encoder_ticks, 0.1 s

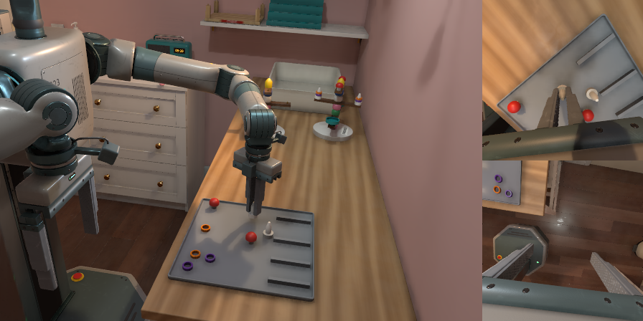R joints 105 86 -85 140 -73 102 -124, 343 -411 226, 0 0 -100, 0 -100 0, 128. L joints 79 20 -85 94 -101 91 -47, 607 42 50, 0 0 -100, 86 -51 0, 15. Torso joints 633. Base. Camera 685 -894 698, -11 88 -47, 99 16 5
3246,3022,1083,3644,1213,3208,643,128,2941,2278,1076,3120,898,3086,1510,15,633,0,0,2048

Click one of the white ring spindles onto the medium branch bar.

3245,3022,1083,3644,1212,3208,642,128,2954,2372,1095,3194,926,3107,1540,0,633,0,0,2048
